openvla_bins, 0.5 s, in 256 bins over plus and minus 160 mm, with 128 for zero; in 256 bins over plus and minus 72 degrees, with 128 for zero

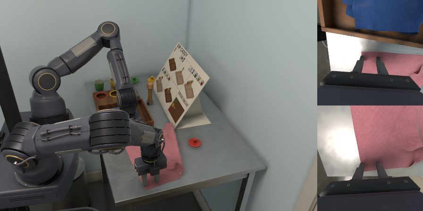R -31 290 1153, -2 83 56, 92 -21 33, 36. L -134 152 1355, -2 83 56, 92 -20 33, 36. Base. Camera 900, 2 -83 -56

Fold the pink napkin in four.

128 128 128 128 128 128 38 128 128 128 128 128 128 38 128 128 128
